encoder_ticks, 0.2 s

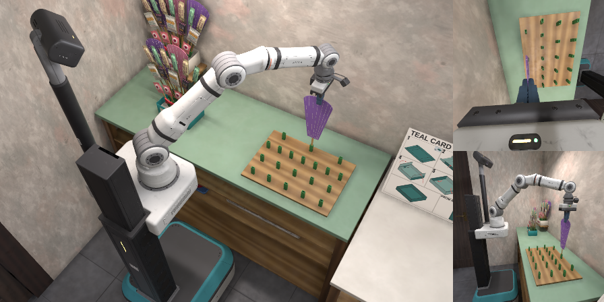R joints 37 45 60 0 74 53, 601 -411 332, 0 0 -100, -100 1 0, 0. Torso joints 594. Base. Camera -595 -819 1566, 50 37 -78, 54 -84 -5
2472,2565,2732,2049,2892,2653,0,594,0,0,2048

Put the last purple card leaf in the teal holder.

2472,2561,2725,2050,2902,2653,0,594,0,0,2048
